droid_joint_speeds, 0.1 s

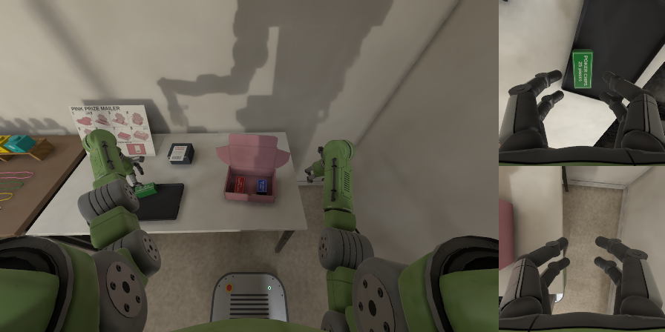R joints 14 -20 89 34 32 -105 103, 553 -318 140, 26 -8 -96, 8 -99 10, 40, tips 18 -28 146, 18 28 147, -18 28 147, -18 -28 146. L joints 36 35 42 16 37 -112 20, 546 539 120, 0 0 -100, -94 -34 -1, 61, tips 18 38 147, 18 -38 146, -18 -38 147, -18 38 146. Torso joints 712. Base. Head 0 52. Camera 109 1 792, 61 0 -79, 0 -100 0

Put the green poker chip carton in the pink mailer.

[0.00, 0.00, 0.00, 0.00, 0.00, 0.00, 0.00, 0.68, 0.000, 0.000, 0.000, 0.000, 0.000, 0.000, 0.000, 0.000, 0.000, 0.000, 0.000, 0.000, 0.00, 0.14, -0.47, 0.02, -0.21, 0.42, -0.14, 0.47, 0.000, 0.000, 0.000, 0.000, 0.000, 0.000, 0.000, 0.000, 0.000, 0.000, 0.000, 0.000, 0.000, 0.000, 0.000, 0.00, 0.00, 0.00]
